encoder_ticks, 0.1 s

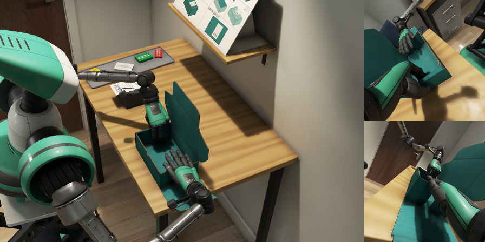R joints 23 39 -23 92 111 -71 -75, 441 -110 10, -4 57 -82, 12 82 56, 26, tips 48 107 74, 26 141 101, 4 154 102, -17 145 97, -40 125 83. L joints 55 44 -51 102 86 -76 -46, 459 105 46, 1 6 -100, 1 100 6, 5, tips 14 -33 125, 22 -53 123, 6 -53 122, -10 -43 55, -22 -41 51. Torso joints 226. Base. Camera -45 -1075 1255, 35 66 -66, 89 -45 2
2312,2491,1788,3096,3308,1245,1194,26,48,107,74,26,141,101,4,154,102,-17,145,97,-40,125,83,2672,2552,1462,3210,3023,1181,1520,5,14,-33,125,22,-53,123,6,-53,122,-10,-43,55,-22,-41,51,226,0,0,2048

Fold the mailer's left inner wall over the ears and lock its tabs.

2319,2481,1775,3070,3298,1241,1191,31,53,101,80,26,143,97,5,153,102,-17,145,97,-41,121,88,2658,2543,1451,3187,3019,1191,1504,1,17,-51,119,22,-53,124,6,-53,123,-11,-42,56,-21,-41,51,224,0,0,2048
